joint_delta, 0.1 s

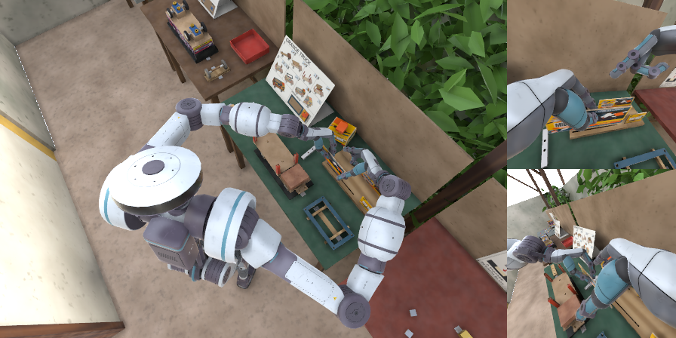R joints -21 57 49 112 112 -69 13, 448 -505 330, 0 76 -65, 100 0 0, 79, tips 21 -10 153, 22 125 154, 8 54 93. L joints 84 2 -86 92 57 -43 71, 524 -442 238, -37 -51 -78, -80 60 -2, 0, tips 21 -45 152, 30 -63 154, 5 -65 154. Torso joints 543. Base. Camera -184 -426 1574, 37 20 -91, 30 -95 -9

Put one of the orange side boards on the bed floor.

R500501500500500499500501i500500500m500500500 L511570506573521497496500t502486496i499509497m500504498 B500500500
